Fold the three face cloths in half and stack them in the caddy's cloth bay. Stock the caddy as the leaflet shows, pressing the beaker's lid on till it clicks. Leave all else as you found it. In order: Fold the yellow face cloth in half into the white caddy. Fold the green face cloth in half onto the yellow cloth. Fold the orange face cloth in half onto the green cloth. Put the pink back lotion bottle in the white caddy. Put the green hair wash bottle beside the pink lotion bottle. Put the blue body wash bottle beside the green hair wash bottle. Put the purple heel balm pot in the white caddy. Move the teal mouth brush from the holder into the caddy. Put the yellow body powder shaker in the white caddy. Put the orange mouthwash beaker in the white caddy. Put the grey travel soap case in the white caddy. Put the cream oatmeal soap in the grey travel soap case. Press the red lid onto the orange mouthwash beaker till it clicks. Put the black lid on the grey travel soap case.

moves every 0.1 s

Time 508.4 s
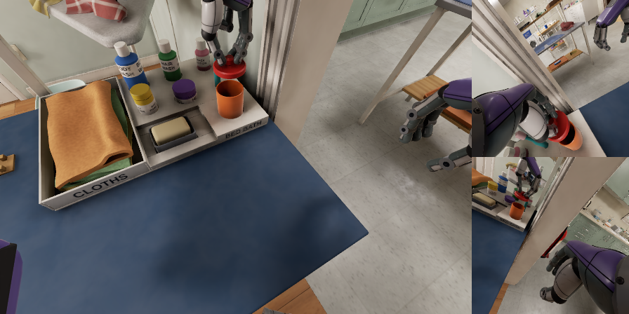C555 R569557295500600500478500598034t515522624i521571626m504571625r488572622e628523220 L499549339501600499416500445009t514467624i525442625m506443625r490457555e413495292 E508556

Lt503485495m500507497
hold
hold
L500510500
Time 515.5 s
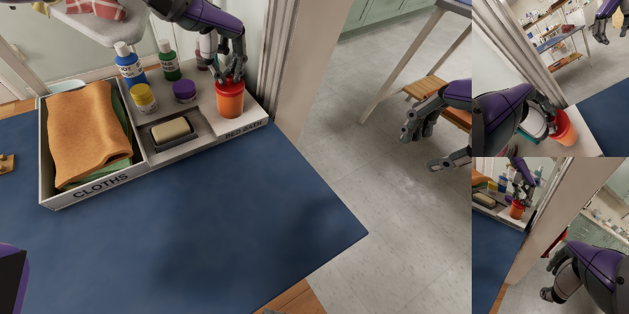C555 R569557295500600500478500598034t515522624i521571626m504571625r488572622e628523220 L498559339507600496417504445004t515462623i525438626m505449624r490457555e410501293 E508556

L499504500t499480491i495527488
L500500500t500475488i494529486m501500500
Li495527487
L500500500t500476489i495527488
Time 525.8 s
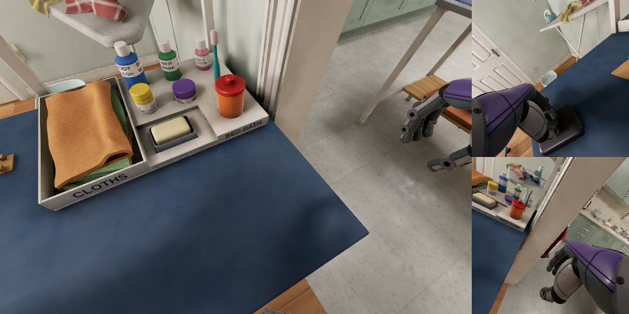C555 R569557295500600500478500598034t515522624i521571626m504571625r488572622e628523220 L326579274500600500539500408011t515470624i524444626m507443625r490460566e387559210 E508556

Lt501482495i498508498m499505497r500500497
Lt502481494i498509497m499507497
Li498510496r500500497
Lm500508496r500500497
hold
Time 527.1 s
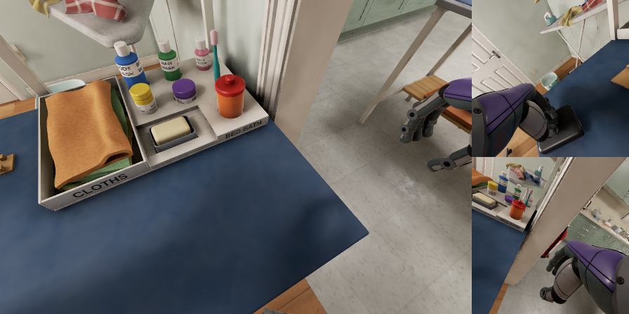C555 R569557295500600500478500598034t515522624i521571626m504571625r488572622e628523220 L327572275500600500539500408009t515468624i524444625m507443625r490458557e386556211 E508556

L511479506
L515481508499500499500r500499499
L520482512
L526487515
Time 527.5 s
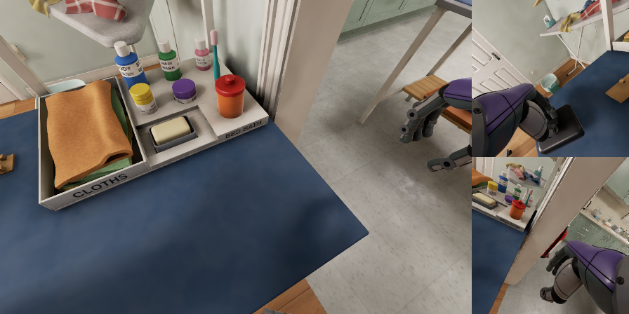C555 R569557295500600500478500598034t515522624i521571626m504571625r488572622e628523220 L333564278500600500539499408009t515468624i524444625m507443625r490457556e384554212 E508556

L532490517
L537493519e502502497
L539494521
L540495522
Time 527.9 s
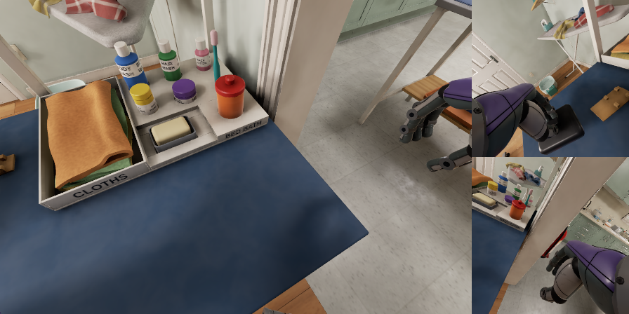C555 R569557295500600500478500598034t515522624i521571626m504571625r488572622e628523220 L348560286500600499539499408009t515468624i524444625m507443625r490457556e385555211 E508556

L541495522
L542495522
L541495522
L540495522
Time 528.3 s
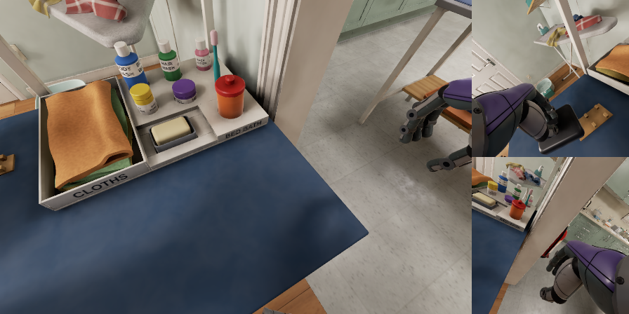C555 R569557295500600500478500598034t515522624i521571626m504571625r488572622e628523220 L365558295500600499539499408009t515468624i524444625m507443625r490457556e384554214 E508556

L540495522
L541496521
L541496522500501500500t504482494i498509497
L542495521
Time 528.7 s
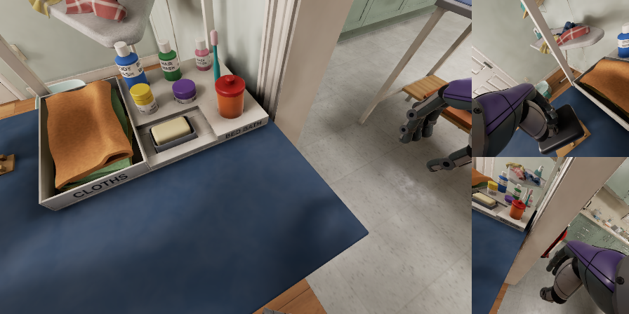C555 R569557295500600500478500598034t515522624i521571626m504571625r488572622e628523220 L382556304500600499538499408009t515467624i524444626m507443625r490457556e381550221 E508556

L541495520
L543496518
L544497517501500499500
L545498515501499499500
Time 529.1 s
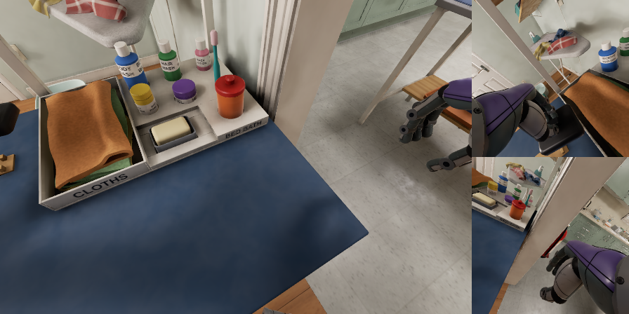C555 R569557295500600500478500598034t515522624i521571626m504571625r488572622e628523220 L399555312500600500538500408009t516467624i525444626m507443625r490457556e378542231 E508556

L544499513
L544499513
L544498513500499499500
L544498513
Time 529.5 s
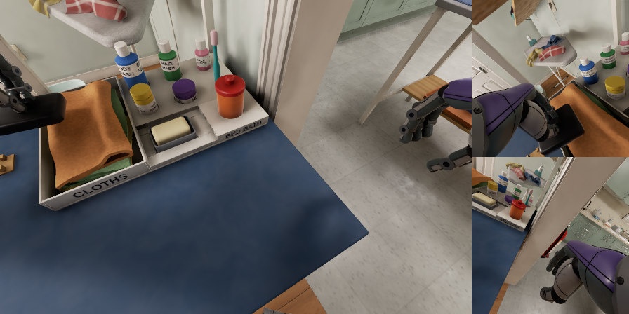C555 R569557295500600500478500598034t515522624i521571626m504571625r488572622e628523220 L418554318500600500540500408009t516467624i525444626m507443625r490457556e377529244 E508556

L544499512500499500500
L545499511
L544499509500499499500e518464540
L543501506500498499500e521468539
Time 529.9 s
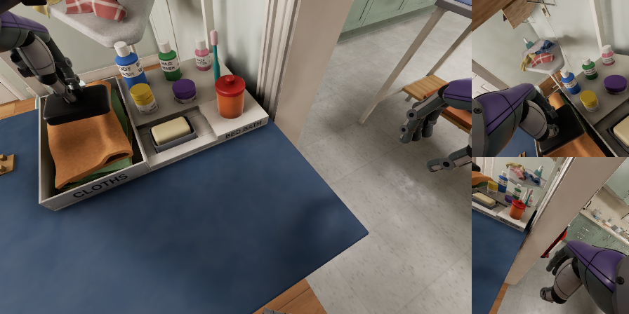C555 R569557295500600500478500598034t515522624i521571626m504571625r488572622e628523220 L436554322500600500541500409009t516467624i525444626m507443625r490457556e382512260 E508556

L542503502500497499500e525471538
L540503499500497500500e526473535
L540504497500497500500e530476535
L537505498500497500500
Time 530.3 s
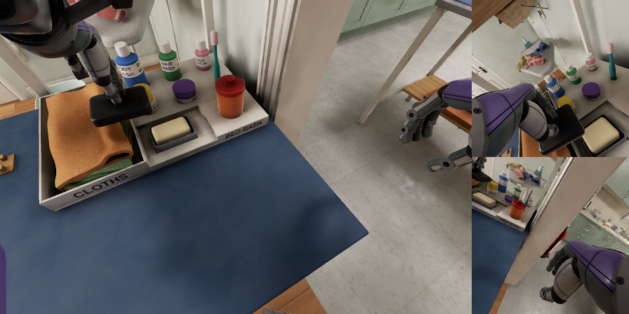C555 R569557295500600500478500598034t515522624i521571626m504571625r488572622e628523220 L454555323500600500545500411009t516467624i525444626m507443625r490457556e393500276 E508556

L533506499500497499500
L528508500
L522510501t501482494i497511496m499507497
L515512502
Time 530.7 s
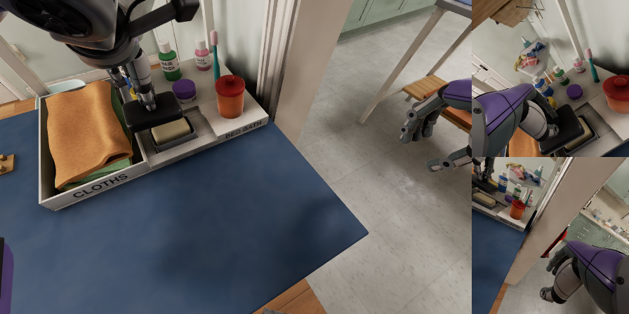C555 R569557295500600500478500598034t515522624i521571626m504571625r488572622e628523220 L466559322500600500547500412009t516467624i524444626m507443625r490457556e404495286 E508556

L511512502
L507512501
L504510501
L502506501
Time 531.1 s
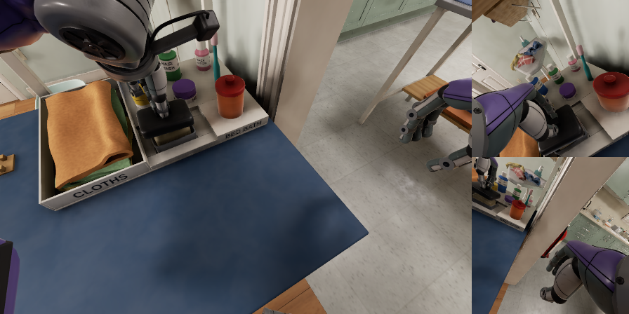C555 R569557295500600500478500598034t515522624i521571626m504571625r488572622e628523220 L469564323501600500547500412009t515467624i524444626m507443625r490457556e408496290 E508556

hold
L500500500
hold
hold
L500502499501498500500
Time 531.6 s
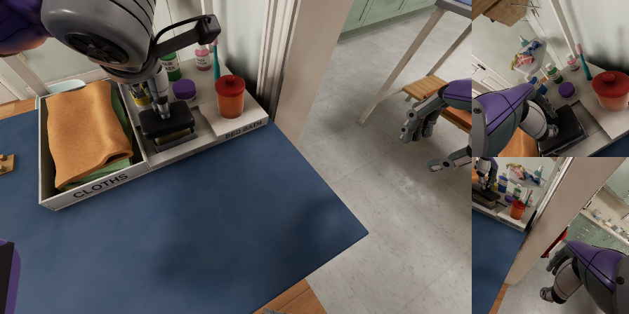C555 R569557295500600500478500598034t515522624i521571626m504571625r488572622e628523220 L469564323501600500547500412009t515467624i524444626m507443625r490457556e409496290 E508556

L500505499502496500500
L500506499502495500500
L500505500502496500500
L500505500
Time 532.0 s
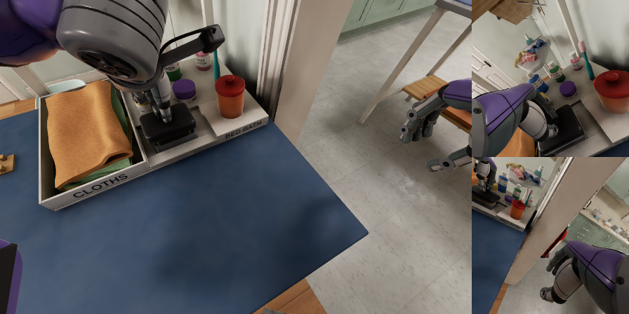C555 R569557295500600500478500598034t515522624i521571626m504571625r488572622e628523220 L469566323501600503552502415009t515467624i524444626m507443625r490457556e410497291 E508556

L500505500
L500505500
L500504500
L500504500e500505502
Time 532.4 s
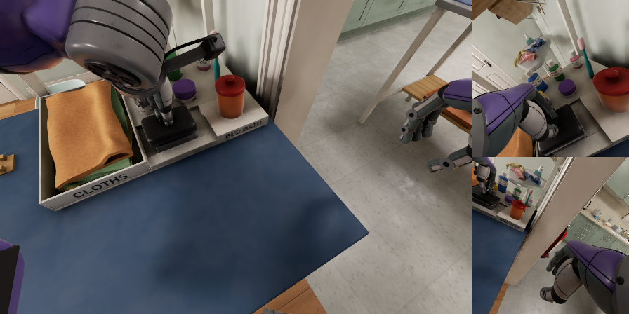C555 R569557295500600500478500598034t515522624i521571626m504571625r488572622e628523220 L469568323501600503552502415009t515467624i524444626m507443625r490457556e411497292 E508556

L500504500
L500504500
L500505500
L500505500
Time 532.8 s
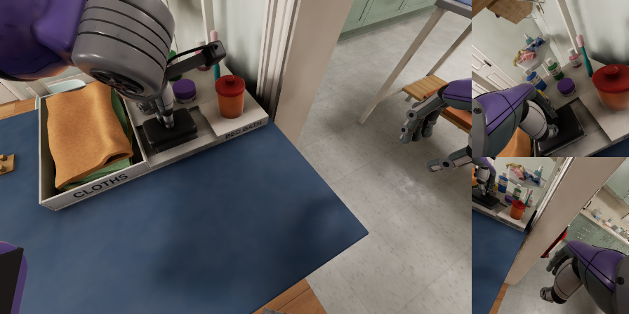C555 R569557295500600500478500598034t515522624i521571626m504571625r488572622e628523220 L469570323501600503552502415009t515467624i524444626m507443625r490457556e411499293 E508556

L500504500
L500504500
L500504500
L500504500
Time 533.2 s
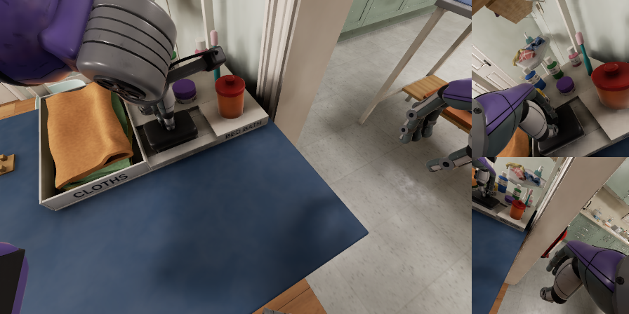C555 R569557295500600500478500598034t515522624i521571626m504571625r488572622e628523220 L469572323501600503553503415009t515467624i524444626m507443625r490457556e411500294 E508556

L500500500
hold
hold
Lt504482494i498510496
hold
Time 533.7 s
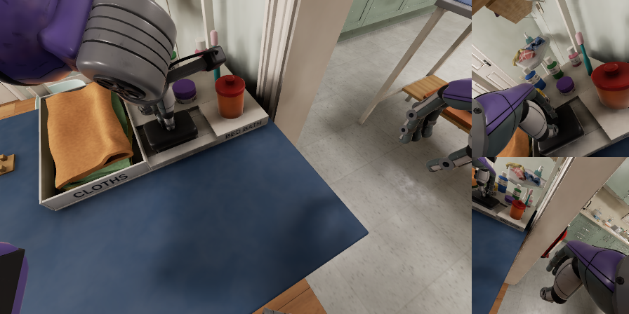C555 R569557295500600500478500598034t515522624i521571626m504571625r488572622e628523220 L469572323501600503552502415009t515467624i524444626m507443625r490457556e411500293 E508556

hold
Lt502488497i499507498m499505498
Lt500497500i500502500m500501500
Lt500501500i500499500m500499500
Lt500501500i499498500m500498500
Lt500502499i499498499
Li500498500m500497500
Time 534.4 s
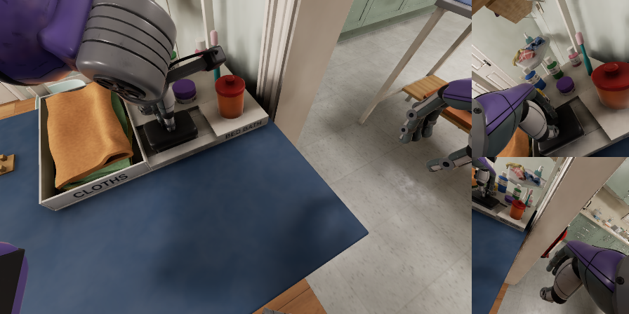C555 R569557295500600500478500598034t515522624i521571626m504571625r488572622e628523220 L469572323501600503552502415013t515470625i524442626m506441625r490457556e411500293 E508556

Lt500506500i500491500m500493500r500501502
Lt500511500i500486500m500488500r500502506
Lt500508500r500502508
Lt500503500r500502506
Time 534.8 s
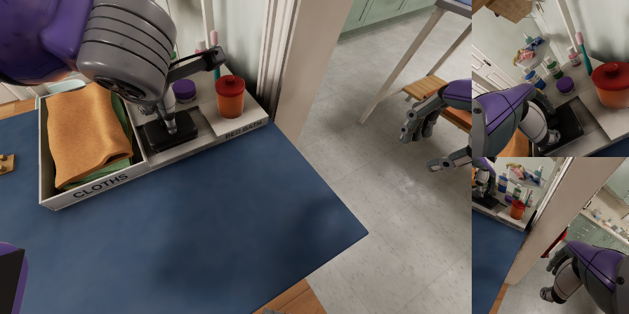C555 R569557295500600500478500598034t515522624i521571626m504571625r488572622e628523220 L469572323501600503552502415034t515479624i524430626m506430625r490459561e411500293 E508556

Lr500501504
hold
L500498500r500500502
L500492500
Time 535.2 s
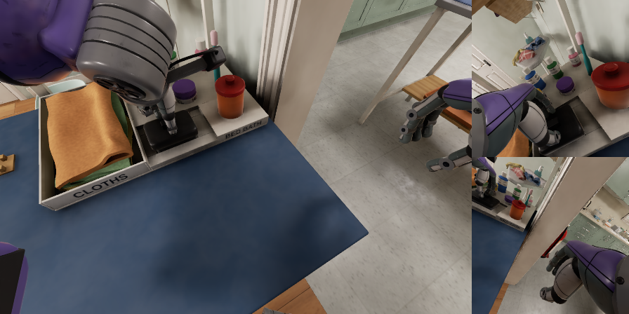C555 R569557295500600500478500598034t515522624i521571626m504571625r488572622e628523220 L469571323501600503552502415035t515478624i524428626m506428625r490460565e411499293 E508556

L499485500
L498481499
L496480499499500500500
L492478499499502500500
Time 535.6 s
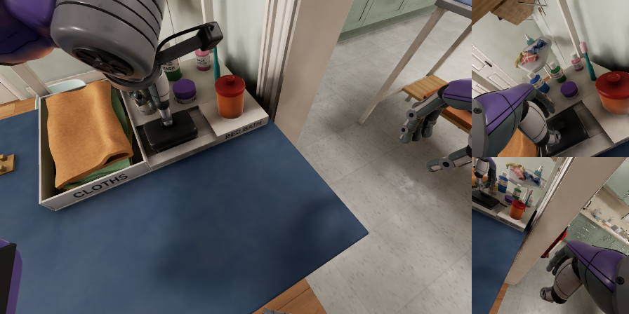C555 R569557295500600500478500598034t515522624i521571626m504571625r488572622e628523220 L468564323501600503552502415035t515478624i524428626m506428625r490460566e409496290 E508556

L490480500498503500500
L493488499
hold
hold
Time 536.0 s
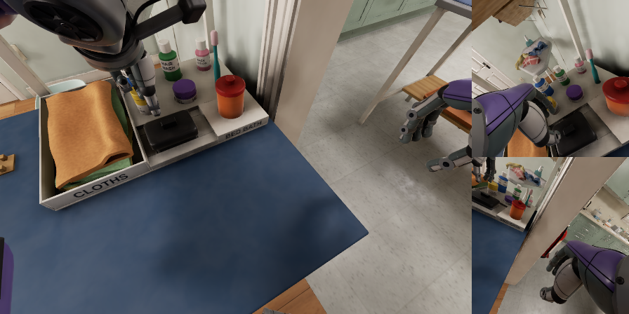C555 R569557295500600500478500598034t515522624i521571626m504571625r488572622e628523220 L466559322501600501550501413035t515478624i524428626m506428625r490460566e405494286 E508556

hold
L490492499499501501500t500504500i500497500m500496500
L479484498499503501500t500509500i500491500m500491500
L469481496499505500500t500514500i500486500m500486500
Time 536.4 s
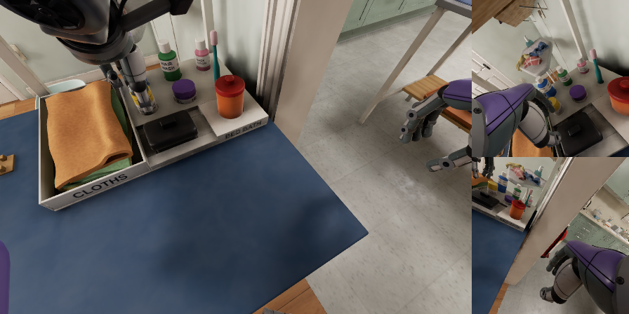C555 R569557295500600500478500598034t515522624i521571626m504571625r488572622e628523220 L462556322500600500549500413043t515482624i524424626m506424625r490460566e401495282 E508556

L463485494500505500500t500517500i500484500m500483500e462520465
L458488493500505500500t500518500i500483500m500483500e461528460
L455491493500505500500t501516500i500485500m500483500e464533456
L454491492500505500500t500515498i500490499m500486499e470538456
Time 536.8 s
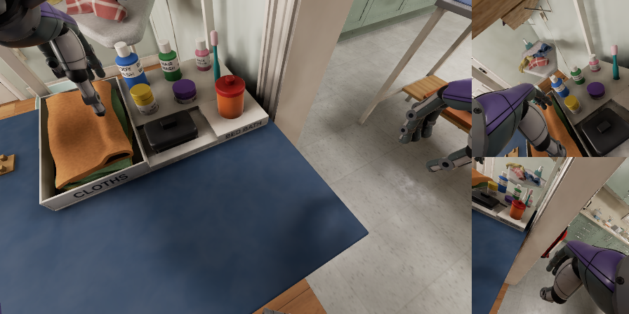C555 R569557295500600500478500598034t515522624i521571626m504571625r488572622e628523220 L445550319501600500542500409086t515503625i524402626m506403626r490460566e386505266 E508556

L453491491500504501500i500492498
L455492490500504501500m500496500
L456493487500505501500
L460494482500504500500
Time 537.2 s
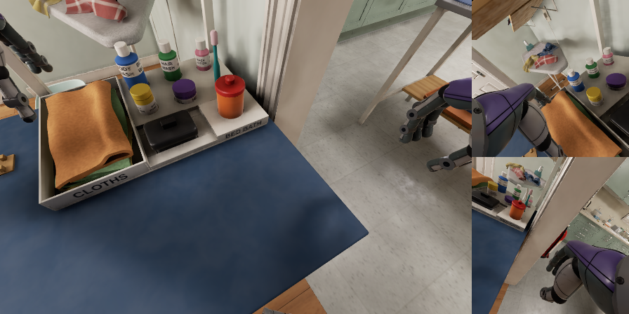C555 R569557295500600500478500598034t515522624i521571626m504571625r488572622e628523220 L426547315500600500536500407096t515512623i524396625m506394625r490460566e377523248 E508556

L462494476499503500500
L465495472499503501500
L467496470500503501500
L467496469500503501500e506530470
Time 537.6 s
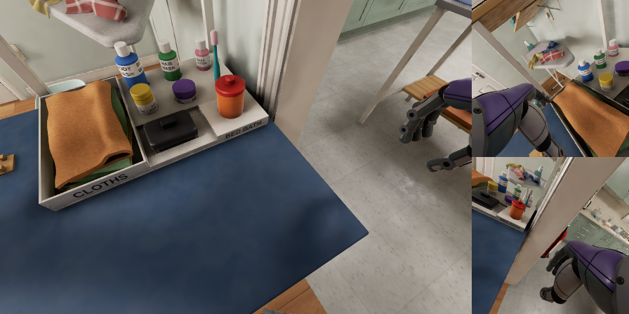C555 R569557295500600500478500598034t515522624i521571626m504571625r488572622e628523220 L411544304500600501531500405096t515513623i524396625m506394625r490460566e377540235 E508556

L467496469499503500500e506518466
L467496469499502501500e505511460
L467496469499502501500e506506458
L467496469499503500500e508503458
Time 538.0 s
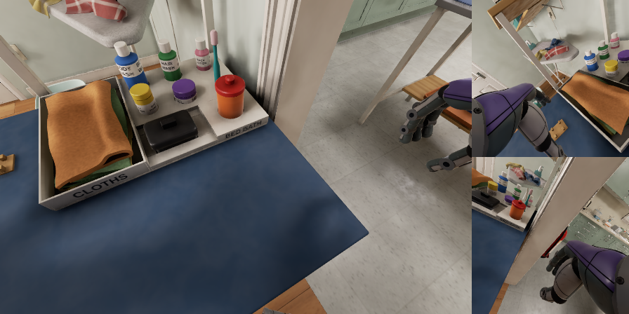C555 R569557295500600500478500598034t515522624i521571626m504571625r488572622e628523220 L397543291500600500528500404096t515513623i524396625m506394625r490460566e380547219 E508556

L466496468500503500500e511498457
L467496469500503500500e512494458
L469496471e513489459
L481497482500501501500e509490473
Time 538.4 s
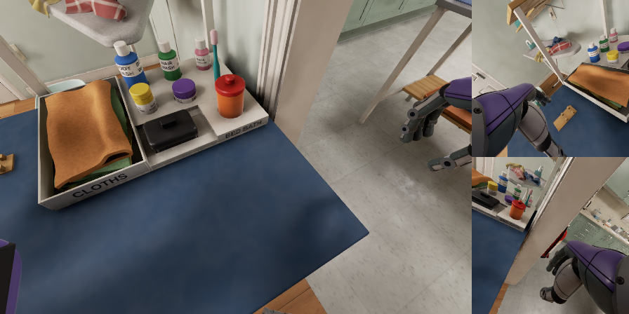C556 R567558293500600500479500598034t515522624i521571626m504571625r488572622e625524218 L382542277501600500523500403096t515513623i524396625m506394625r490460566e382546201 E508556

L493499493e504496489
hold
hold
hold
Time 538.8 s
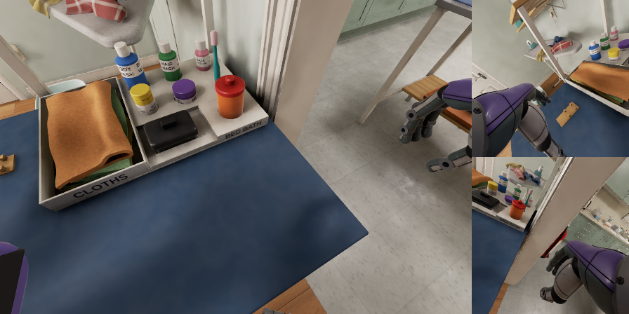C555 R569557295500600500478500598034t515522624i521571626m504571625r488572622e628523220 L382541276500600500523500403096t515513623i524396625m506394625r490460566e386544199 E508556

hold
hold
hold
hold
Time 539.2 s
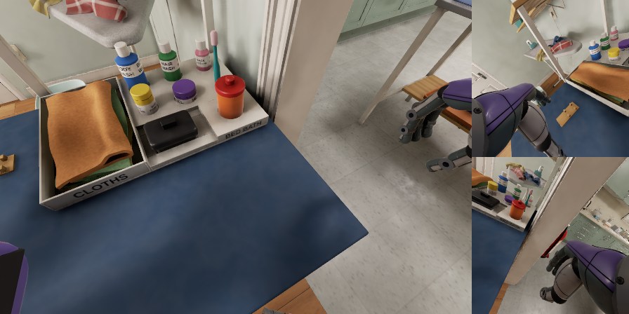C555 R569557295500600500478500598034t515522624i521571626m504571625r488572622e628523220 L382541276500600500524500403096t515513623i524396625m506394625r490460566e386544199 E508556

hold
hold
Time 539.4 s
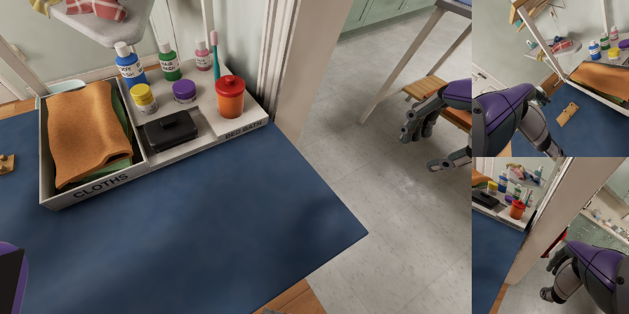C555 R569557295500600500478500598034t515522624i521571626m504571625r488572622e628523220 L382541276500600500524500403096t515513623i524396625m506394625r490460566e386544199 E508556

hold
hold
hold
hold
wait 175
done
